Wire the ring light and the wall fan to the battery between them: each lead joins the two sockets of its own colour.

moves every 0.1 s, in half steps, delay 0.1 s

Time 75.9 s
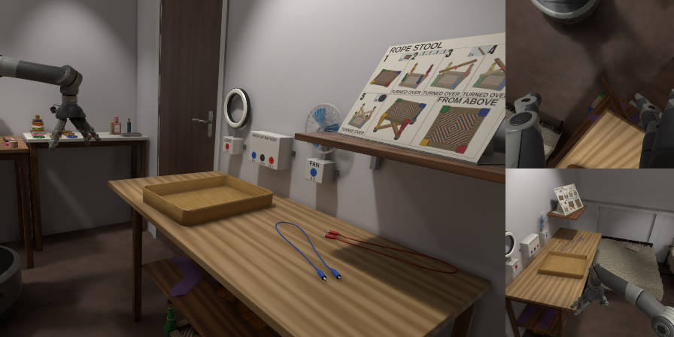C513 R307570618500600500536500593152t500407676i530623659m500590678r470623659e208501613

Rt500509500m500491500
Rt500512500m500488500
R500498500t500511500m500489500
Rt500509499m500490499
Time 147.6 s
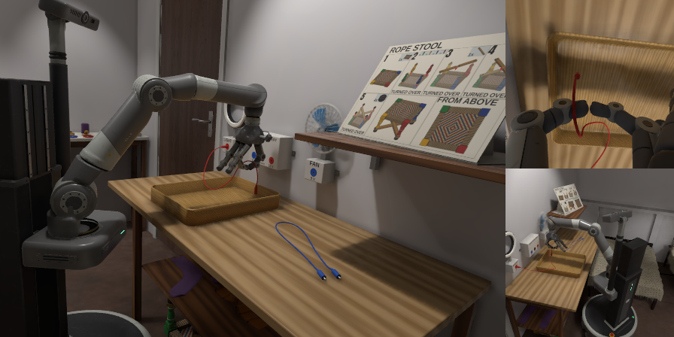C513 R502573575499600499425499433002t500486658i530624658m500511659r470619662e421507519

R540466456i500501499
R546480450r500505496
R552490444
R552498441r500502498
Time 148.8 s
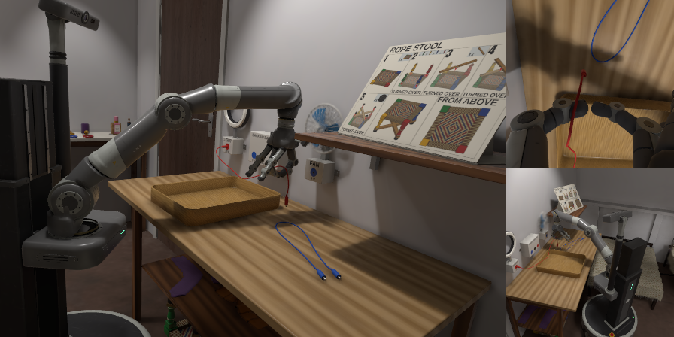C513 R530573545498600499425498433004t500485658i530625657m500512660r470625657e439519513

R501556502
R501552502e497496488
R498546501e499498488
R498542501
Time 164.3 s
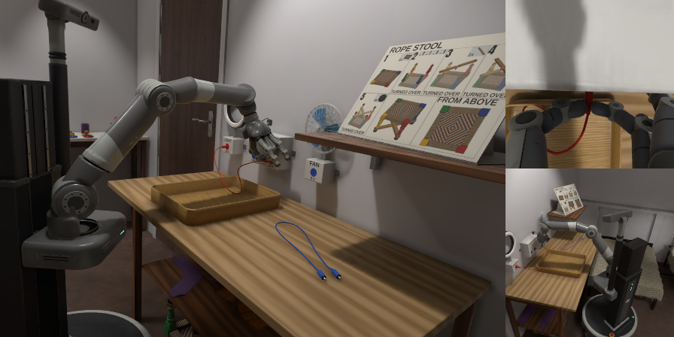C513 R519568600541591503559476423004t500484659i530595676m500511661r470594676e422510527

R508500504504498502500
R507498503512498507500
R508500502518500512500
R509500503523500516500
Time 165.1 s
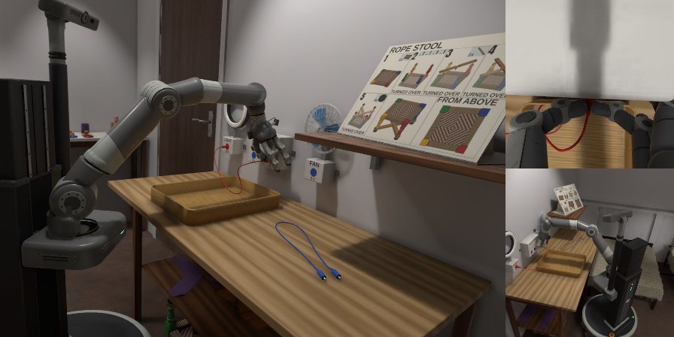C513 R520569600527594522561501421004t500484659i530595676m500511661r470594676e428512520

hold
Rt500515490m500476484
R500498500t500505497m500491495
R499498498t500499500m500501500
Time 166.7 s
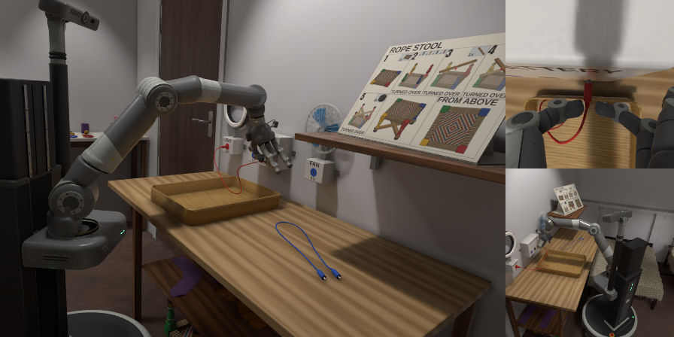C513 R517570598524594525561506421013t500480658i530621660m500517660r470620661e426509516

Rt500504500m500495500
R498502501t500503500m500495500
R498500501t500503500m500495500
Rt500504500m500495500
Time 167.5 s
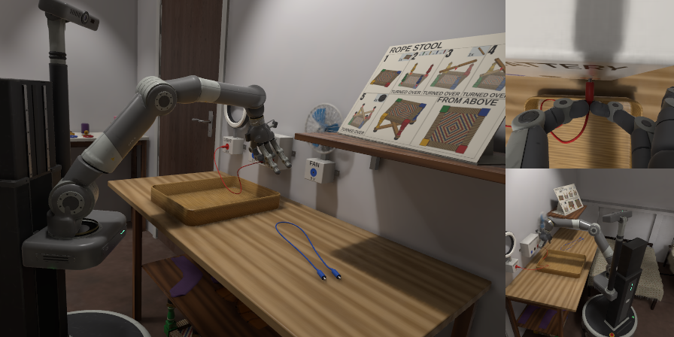C513 R517571598524594525561506421000t500486658i530620661m500510661r470620661e426509516

Rr500501499
R504498502
R509496503501500502500i500502498r500496503
R511496505509500506500
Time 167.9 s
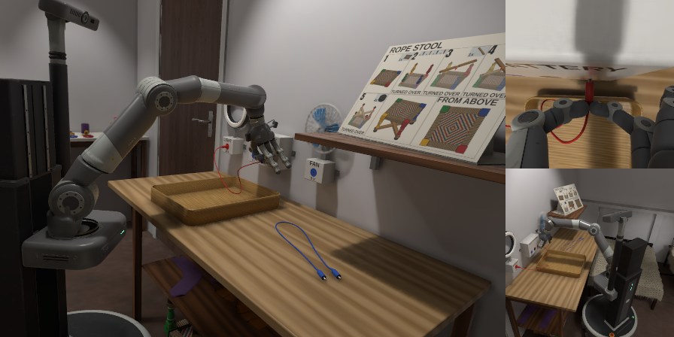C513 R517570598523594525561506421000t500486658i530618662m500509661r470621660e426509516

R513498506518500512500t500504498i500502498m500492496r500496503
R518498505523500516500i500502498r500497502
R520500508523500516500t500505497m500491495r500497502
R518502509523500516500
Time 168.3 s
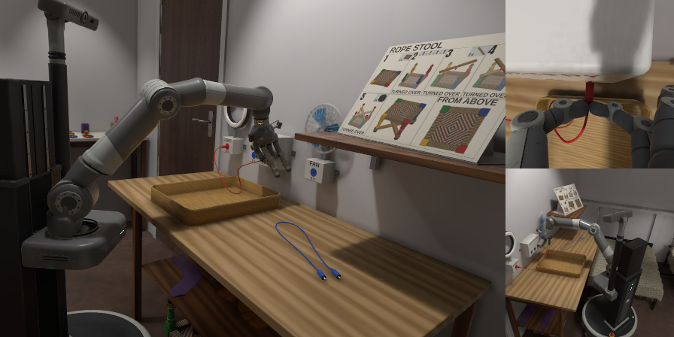C513 R518570599514592537560522423000t500486658i530615665m500509660r470616664e430511513

R517500508522500514500t500506497i500503497m500489494r500498502
R518500509514500510500
R518500509507502503500t500507497i500503497m500488494r500497502
hold
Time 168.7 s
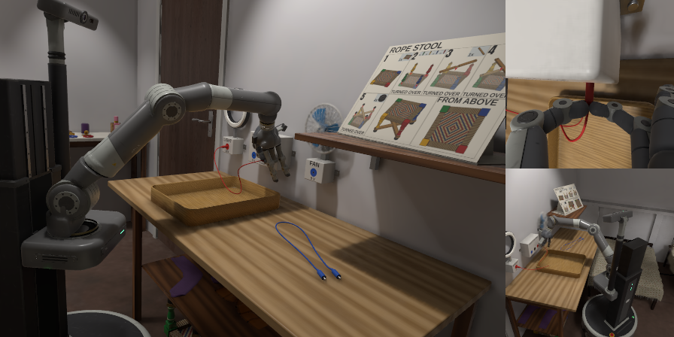C513 R518570599505588548557536427000t500486657i530613667m500509660r470614665e434514509

Rt500508496i500504497m500487493r500498501
R516500509i500505496r500499501
R513500506t500503497i500509493m500493495r500503498
R509500503t500496500i500509493m500504499r500508494
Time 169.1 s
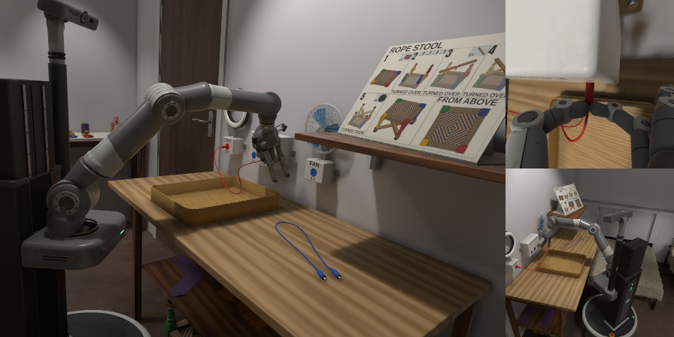C513 R518570599506587548557537427000t500486657i530613667m500509660r470612667e434514509

R504500499t500491500i500507494m500512500r500512491
R501498497t500490501i500505496m500513501r500510492
R498494497496500498500t500490502i500505496m500511501r500506495
R494490494494500494500i500505496m500504501
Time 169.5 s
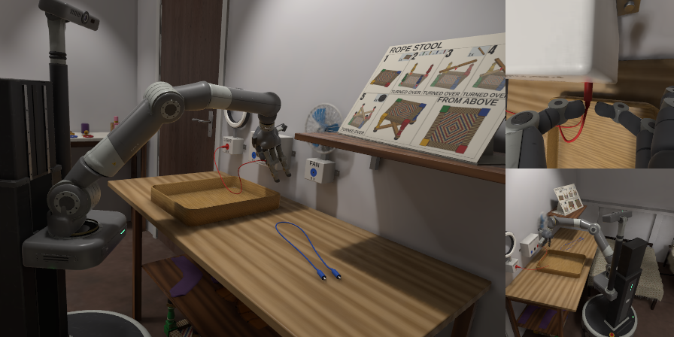C513 R518570598507588547558535426020t500478657i530620661m500521660r470624658e433513508

R491480487489500491500t500498501i500504496
R488474479482502488500i500502498
R478464474477500484500t500501500i500502498
R472460466472498480500t500501500i500504496
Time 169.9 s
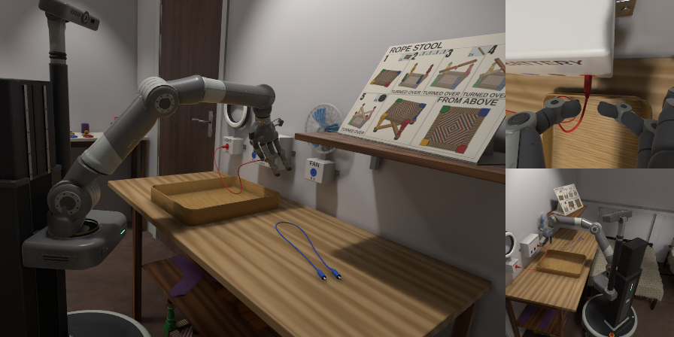C513 R516566595514591539559524423023t500475658i530622660m500522660r470624657e429509509

R471466450472494483500
R477480436473490489500e463476488
R489500423477486498500i500504496
R499514412480484506500
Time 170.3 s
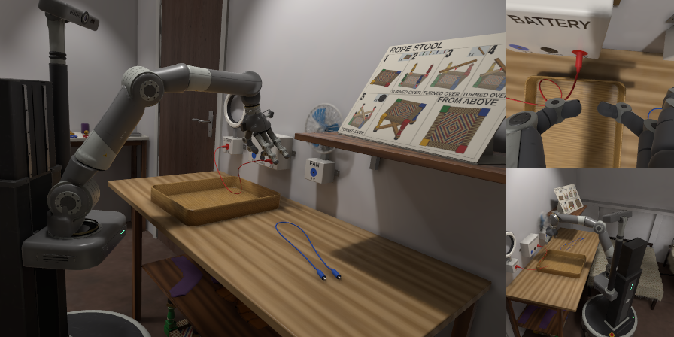C513 R511560583523595522566502424022t500476658i530622660m500522660r470624657e418502508

R504524406482482509500
R508526403483480511500
R509526402483480511500
R509530405483480511500
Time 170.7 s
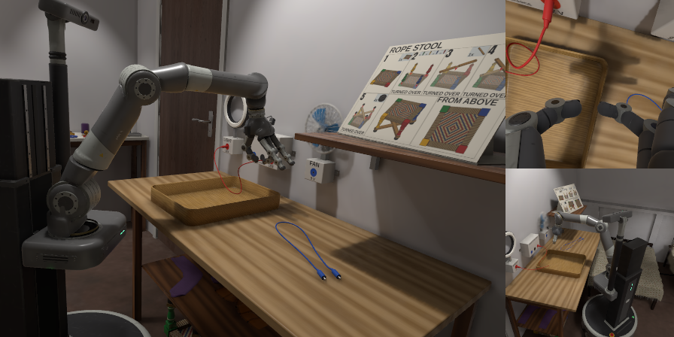C513 R512565562514598512576497435022t500476658i530622660m500522660r470624657e417501503

R508528403483480511500
R508528403482480509500
R509528405482480509500
R507528406483482507500
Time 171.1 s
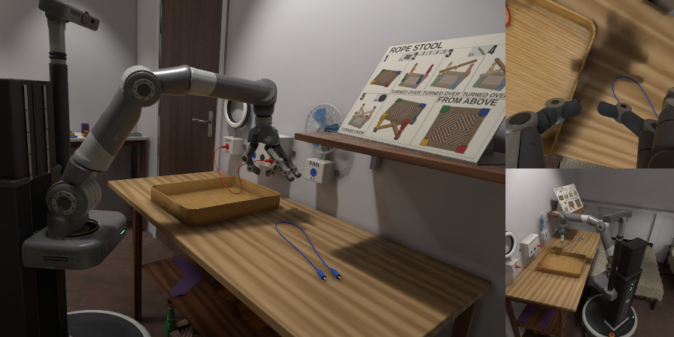C513 R514571540507600501585495448022t500476658i530622660m500522660r470624657e419502499

R509528405483482507500e507504478
R506526405482480505500e509504477
R509528405482480505500
R506528405482482505500
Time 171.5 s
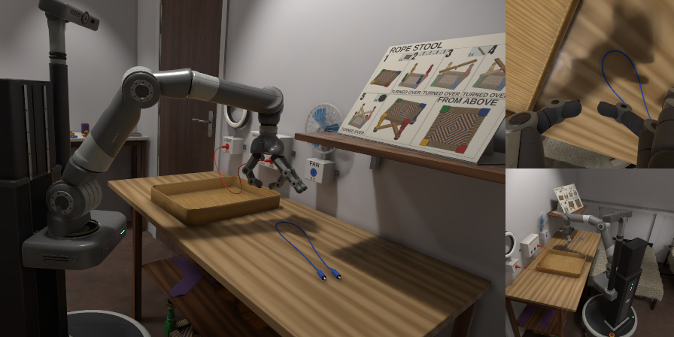C513 R516577519503599489592493462022t500476658i530622660m500522660r470624657e420503495

R506528405481482503500
R506528405481482503500
R506526407479482502500
R507528406481482501500
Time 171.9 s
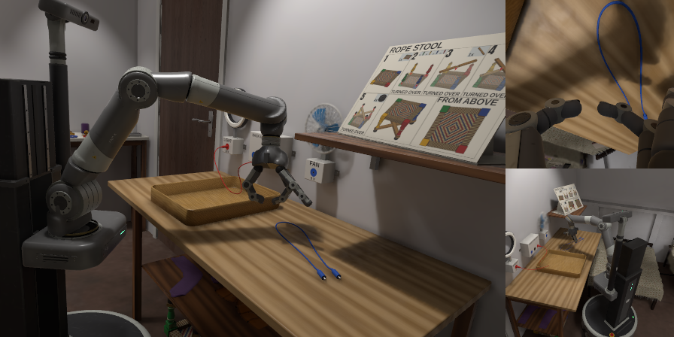C513 R517583498502597476597492476022t500476658i530622660m500522660r470624657e421503491

R507526406481482501500
R506528405481482501500
R506528405480480499500
R504528406482482498500
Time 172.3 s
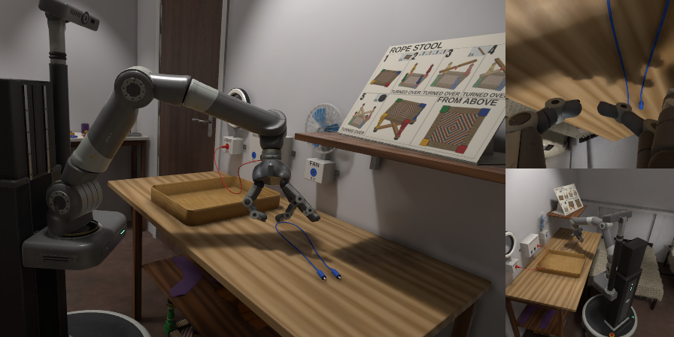C513 R519590476506593463599490492022t500476658i530622660m500522660r470624657e420503488

R504528406482482498500
R506528405481482496500e492498477
R506526405482482495500
R506528407482482495500
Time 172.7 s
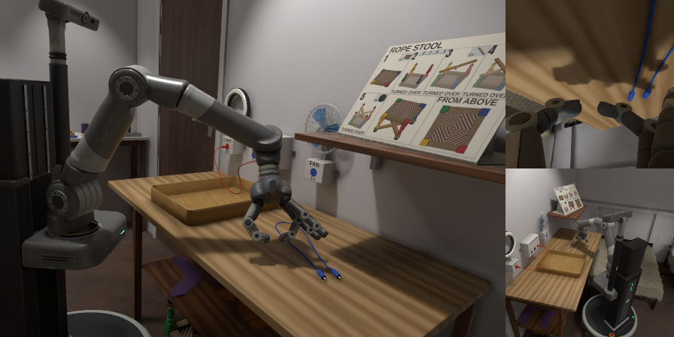C513 R521596455514587452599488507022t500476658i530622660m500522660r470624657e418502484

R511526416484482494500
R520524429487484494500
R537520454489488495500
R557514484492492496500
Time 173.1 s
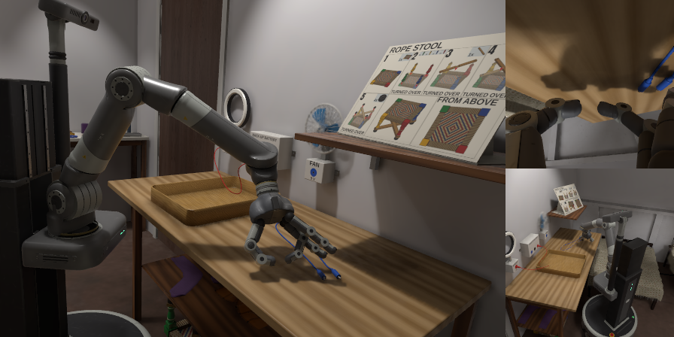C513 R524601437523581445597487521022t500476658i530622660m500522660r470624657e418503480

R575508512
R585504530
R581504535497500499500
R569502531
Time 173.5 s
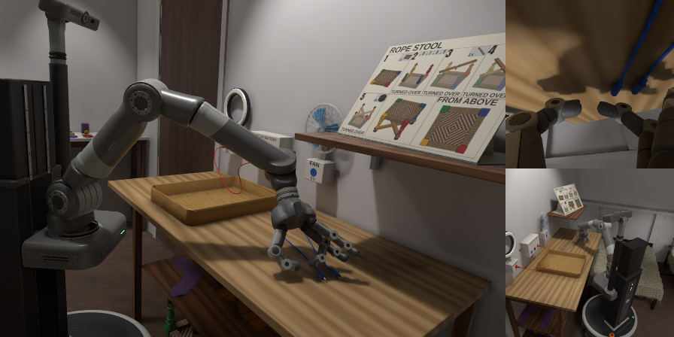C513 R541603441525579444596486523022t500476658i530622660m500522660r470624657e430511479

R550500522
R531500513
R513500506
hold
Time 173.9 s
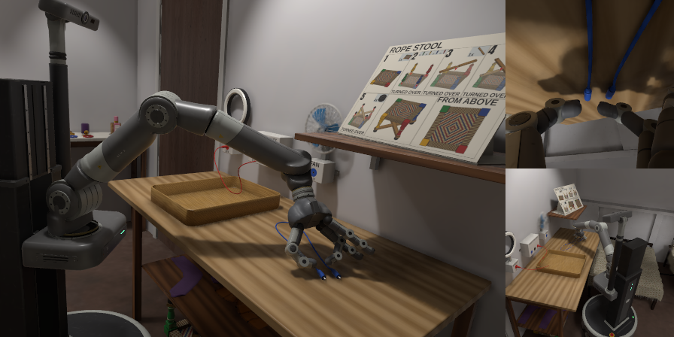C513 R550603445525579443596487524022t500476658i530622660m500522660r470624657e439518482

hold
hold
hold
R499502498503500501500
R501506497507502500500
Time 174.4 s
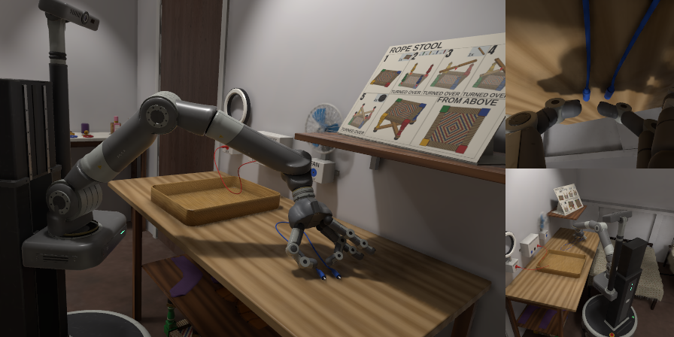C513 R551603445525578443596486524022t500476658i530622660m500522660r470624657e439518482

R501512494510502501500
R501516497511500502500
R501516497508500502500
R499514498506500501500
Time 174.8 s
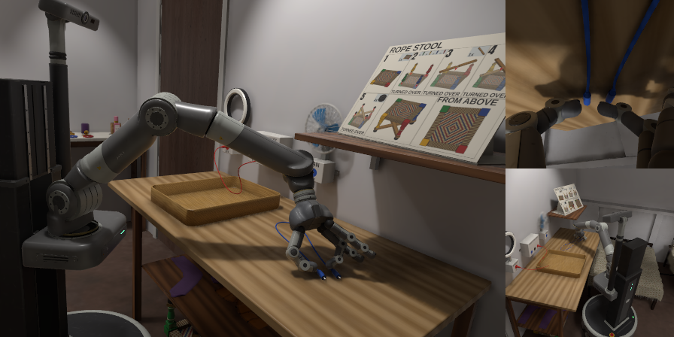C513 R551606444524582448596486522022t500476658i530622660m500522660r470624657e440519479

R500510500504500502500
R500506500503500501500
hold
hold
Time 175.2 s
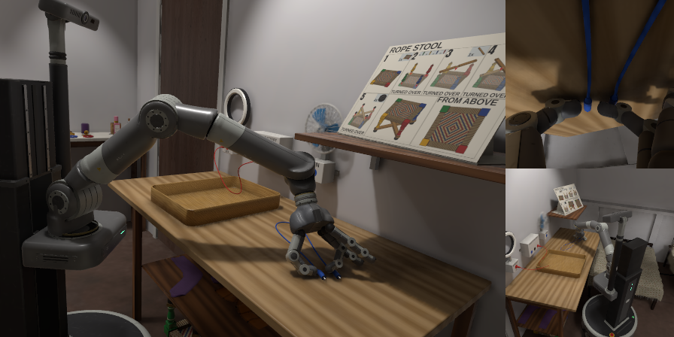C513 R551608444523584451597486522022t500476658i530622660m500522660r470624657e440520478

hold
Rt500505500i500503497m500495500
hold
Rm500495500
Rt500504500m500495500
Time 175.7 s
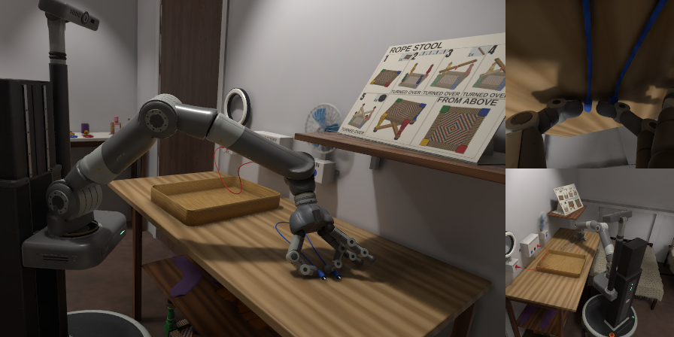C513 R551608444523584451597486522016t500479658i530621660m500519660r470624657e440520478

Rm500495500
Rt500503500m500495500
Rt500504500m500494500
Rt500504500m500495500
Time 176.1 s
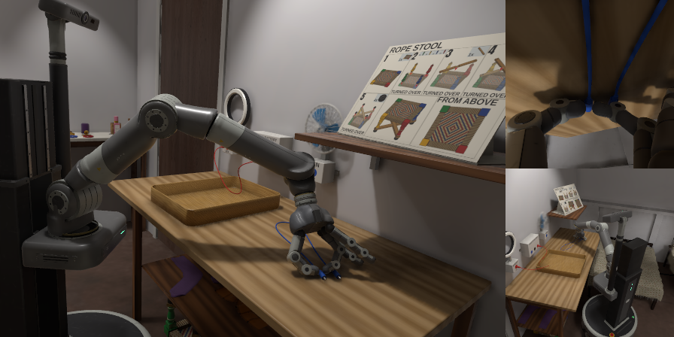C513 R551608444523584451597486522007t500482658i530621660m500513660r470624657e440520478

Rt500502498i500503497m500495497
Rt500502497i500501499m500494495r500496503
Rt500505497i500500499m500491495r500495504
Ri500499500r500493505
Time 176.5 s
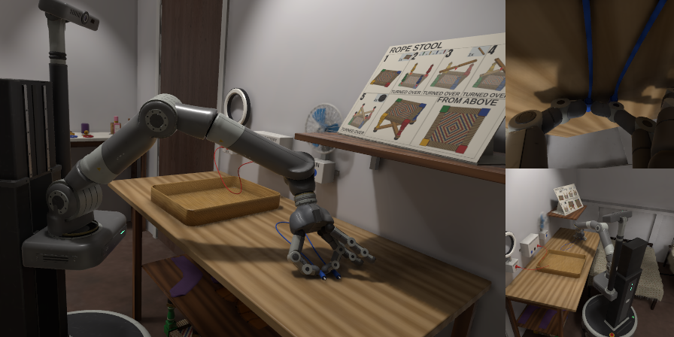C513 R551608444524584451597486522005t500483658i530620661m500511660r470622659e440520478

Rt500507497i500499501m500491496r500493505
R500502500i500499500m500490495r500493505
Ri500499500m500489494r500494504
Rt500508496i500498501r500494504
